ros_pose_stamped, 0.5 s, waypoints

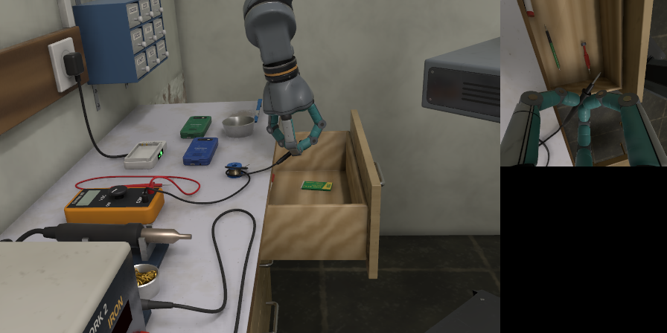R 370 287 201, -6 -18 -98, -99 -11 8, 3, tips 0 -15 132, 6 4 131, -5 4 131. Camera -267 898 552, 73 -56 -39, -63 -77 -7
pose: {position: {x: 0.3701, y: 0.2871, z: 0.2012}, orientation: {x: 0.744, y: -0.662, z: 0.037, w: 0.090}}
gripper: {position: 0.0031}
thumb: {thumb_x: 0.0000, thumb_y: -0.0149, thumb_z: 0.1323}
index: {index_x: 0.0065, index_y: 0.0041, index_z: 0.1309}
middle: {middle_x: -0.0049, middle_y: 0.0037, middle_z: 0.1314}

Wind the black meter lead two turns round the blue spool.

pose: {position: {x: 0.4021, y: 0.2862, z: 0.1997}, orientation: {x: 0.771, y: -0.632, z: 0.034, w: 0.068}}
gripper: {position: 0.0000}
thumb: {thumb_x: 0.0000, thumb_y: -0.0050, thumb_z: 0.1261}
index: {index_x: -0.0044, index_y: -0.0027, index_z: 0.1219}
middle: {middle_x: 0.0060, middle_y: -0.0034, middle_z: 0.1215}
